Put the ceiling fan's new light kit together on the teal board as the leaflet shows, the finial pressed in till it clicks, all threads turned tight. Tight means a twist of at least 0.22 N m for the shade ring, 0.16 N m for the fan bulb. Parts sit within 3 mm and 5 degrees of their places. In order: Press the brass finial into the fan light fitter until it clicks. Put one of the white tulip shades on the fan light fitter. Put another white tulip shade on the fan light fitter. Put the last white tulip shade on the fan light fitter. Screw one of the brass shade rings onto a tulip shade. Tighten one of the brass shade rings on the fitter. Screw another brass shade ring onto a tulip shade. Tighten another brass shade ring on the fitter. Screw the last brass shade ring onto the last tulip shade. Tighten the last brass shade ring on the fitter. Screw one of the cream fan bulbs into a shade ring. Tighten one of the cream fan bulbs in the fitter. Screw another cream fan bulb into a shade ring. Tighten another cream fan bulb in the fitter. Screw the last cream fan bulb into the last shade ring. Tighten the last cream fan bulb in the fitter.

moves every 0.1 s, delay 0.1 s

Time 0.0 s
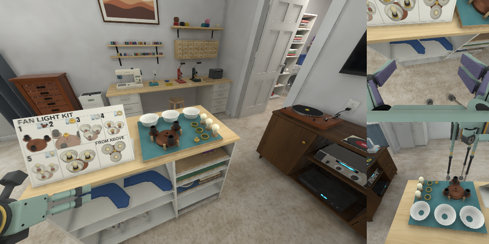C533 R415594294495577563597489521120e430600183

hold
B501499500
B503495500
B505489500
B508483500
B510478500
B513474500
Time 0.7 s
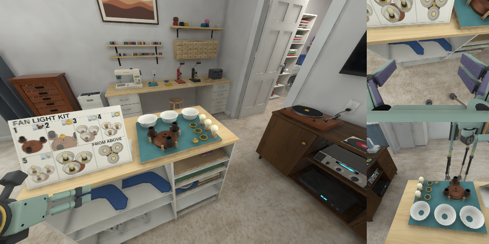C533 R415594294495577563597489521120e431600184

B515469500
B517466500
B518463500
B519461500
B520459500
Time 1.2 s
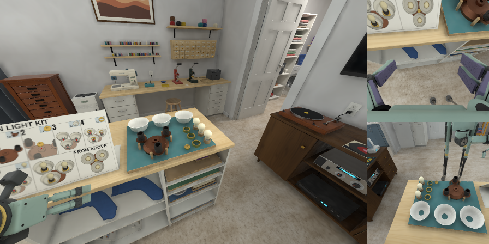C533 R415594294495577563597489521120e430600183

B521458500
B521457500
B520458500
B519460500
B519461500
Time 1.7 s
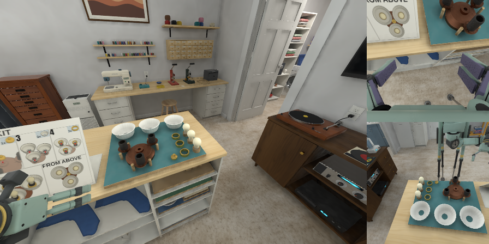C533 R415594294495577563597489521120e432600185

B518464500
B517466500
B514470500
B512475500
B510480500
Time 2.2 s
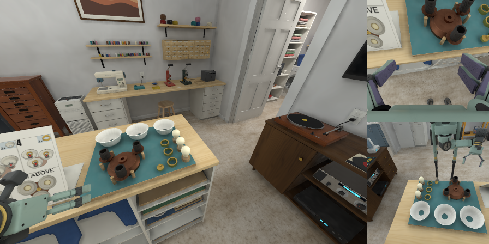C533 R415594294495577563597489521120e431600184

B508484500
B505489500
hold
hold
hold
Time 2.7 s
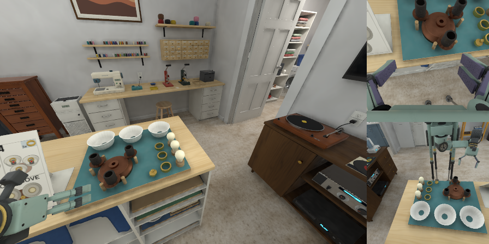C533 R415594294495577563597489521120e430600183

hold
hold
R510503508497492493460
R521506517493483486460
R529508524490476483460
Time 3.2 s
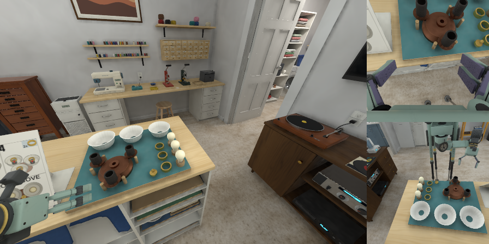C533 R417595296495578562596486525119e429598184

R530508525490473482460
R532508526490471482460
R532508525490471483461
R533508526489470484500
R532508526489470486500
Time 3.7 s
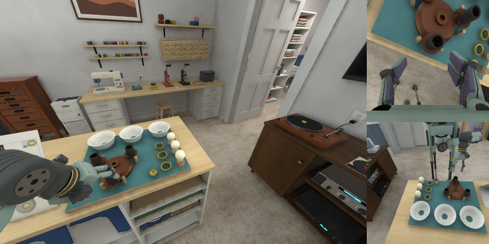C533 R433599309496590544563469571080e417573198

R531508526490470488500
R532508525490469489500e494461556
R533508526489467490500e491478565
R531509526489467491500e490497569
R531510526489467493500e496497568
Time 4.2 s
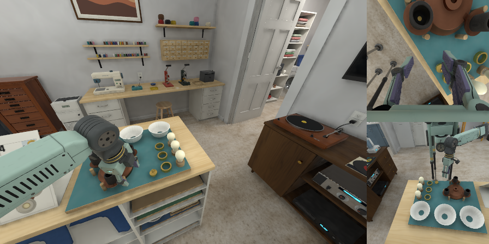C533 R450604323498598522506479598060e412551229

R531511526489467495500e501499566
R527512522490471497500e506498556
R522513517492475498500e509494542
R513508510495484499500
hold
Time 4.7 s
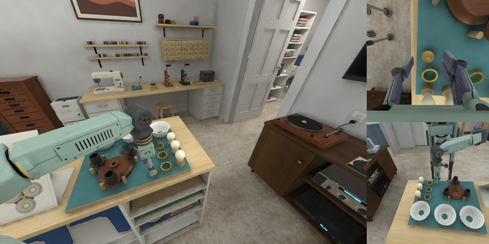C533 R465609335499600502454498589060e413549262

hold
hold
R500509500501501499500
R499518500
R499523499
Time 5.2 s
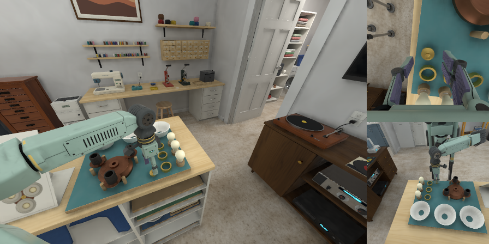C533 R467612337500600500447500585060e413549263

R500521500
R500512500
hold
hold
R500500500500500500466
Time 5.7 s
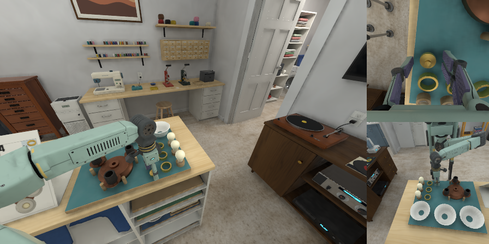C533 R466620336501600500447500585060e412552264

hold
hold
hold
hold
hold
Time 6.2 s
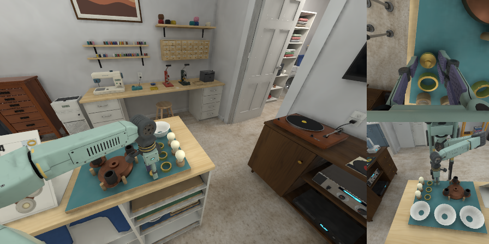C533 R466620336501600500447500585037e412552264

hold
hold
R500500500500500500492
hold
hold
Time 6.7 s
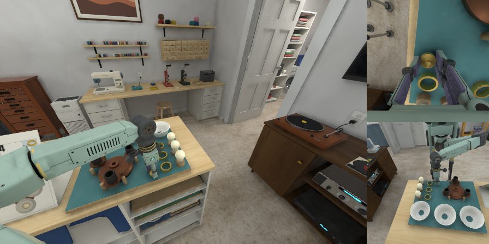C533 R466620336501600500447500585032e412552264

hold
R492489501
R481478503500499500500
R465476504500498500500
R455482506500498500500e496502482
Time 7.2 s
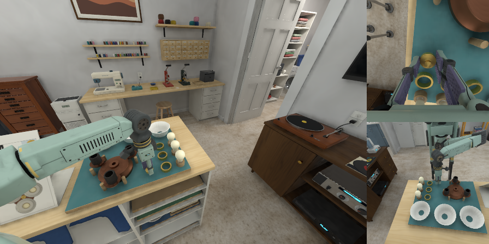C533 R461614337501600500446500584031e412551261

R448485507500497500500e496505484
R447486507500497501500e497503488
R447487507500497501500
R448490507500497501500
R455497507
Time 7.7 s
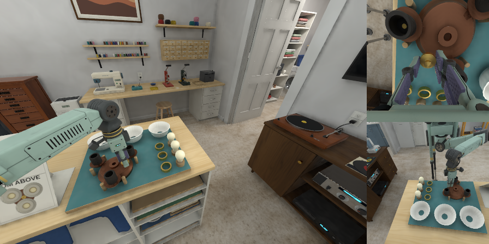C533 R433607341501600500442501581031e410552253

R465503505500498501500
R481504503
R494502501
hold
hold
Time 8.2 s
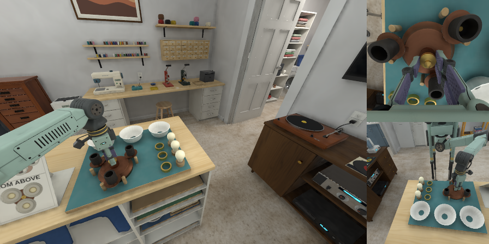C533 R421607342500600500440500580031e410554253

R500501499
R501503499
R501507500
R500510500
R500511500
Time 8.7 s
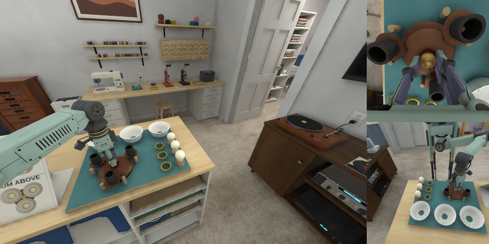C533 R421609342500600500440500580031e409554253

R500510500
R500510500
R500513500
R500513500
hold
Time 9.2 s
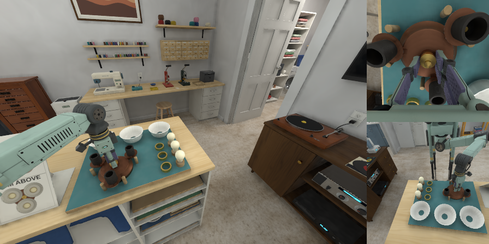C533 R421611343500600501440500580031e409556253

hold
R500505500
R500499500
R500497500
hold
hold
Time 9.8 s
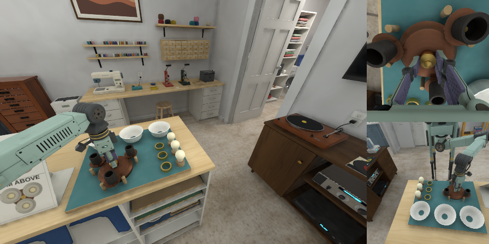C533 R421611342500600501440500580031e409555252

R500497500500500500514
hold
hold
hold
hold
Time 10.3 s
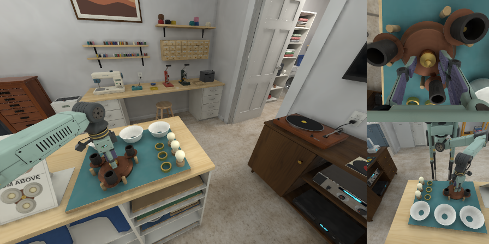C533 R421610342500600501440499580046e409555252

hold
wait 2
R500484500
R497470503501500501486
R484475517509500507500e503492501
R469487533516499513500e500500499
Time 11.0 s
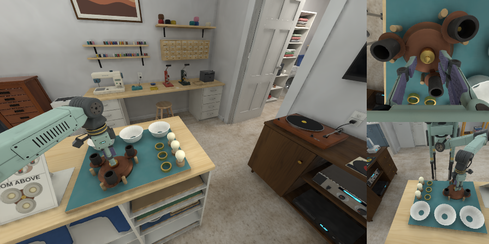C533 R421606342500600501440499580046e410552252

R460498543521498516500
R460504545522499516500
R463509540521499516500
R470511533518499513500
R483508519511500508500
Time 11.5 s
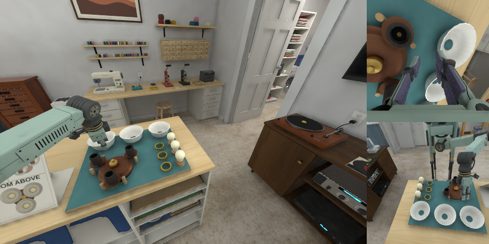C533 R402602363474591533444458571032e409554253

hold
hold
hold
hold
hold
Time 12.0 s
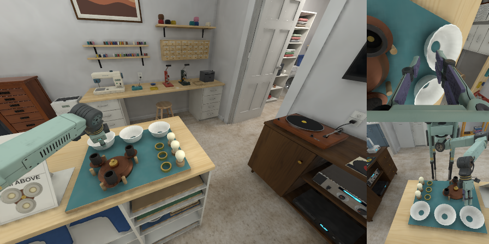C533 R398604368468585542448447567032e409557252

R496509504
R492518509
R491523511
R493520510500499501500
R496512506
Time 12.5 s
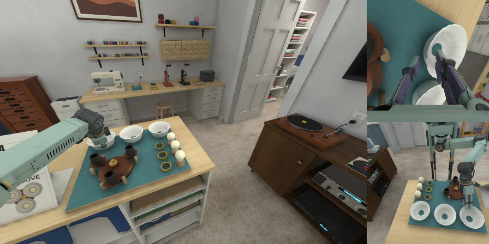C533 R395612371468585541448447567032e408560255

hold
hold
R500499500500500500468
R500500500
hold
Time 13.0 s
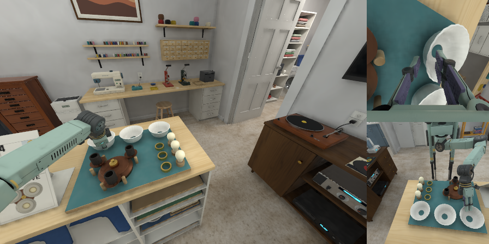C533 R394613372467585541447447567029e408562256

hold
hold
hold
hold
hold
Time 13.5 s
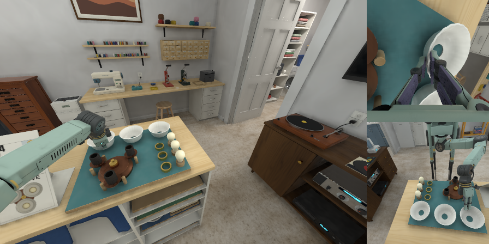C533 R394614372467585541447447567007e408562256

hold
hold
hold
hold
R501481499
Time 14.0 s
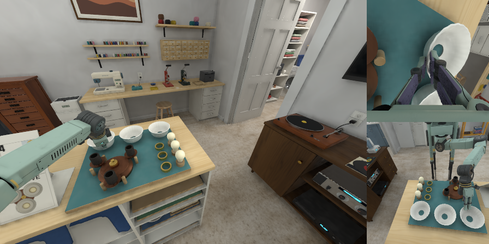C533 R394614372467585541447447567007e408562257

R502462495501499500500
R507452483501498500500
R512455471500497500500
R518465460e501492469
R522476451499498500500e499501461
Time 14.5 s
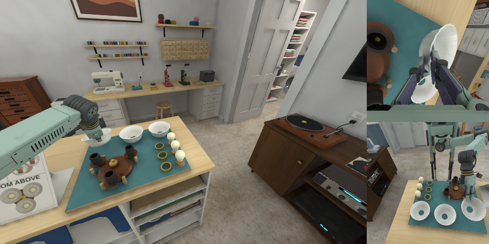C533 R398594363466585541445447565011e410553251

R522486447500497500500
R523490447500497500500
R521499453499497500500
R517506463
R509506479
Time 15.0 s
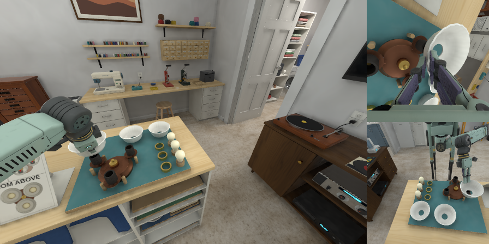C533 R409589337463585539443447562006e411552228

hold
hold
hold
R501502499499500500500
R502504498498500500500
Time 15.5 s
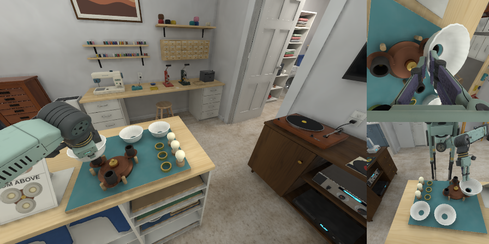C533 R411590334464585538442448563006e412552223

R502507499
R501509500
R500506500
R500502500
hold
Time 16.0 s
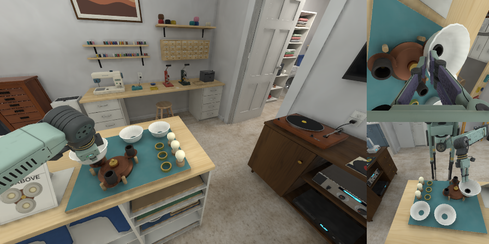C533 R411593333464586536442449564006e412553224

hold
R500506500
R500514500
R500517500
R500515499500500499500
R500511499
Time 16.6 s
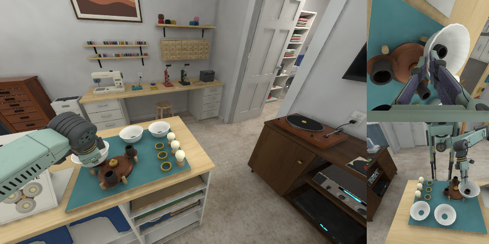C533 R411598333464586536442449564006e411555224

R500507500
R501503500
hold
hold
hold
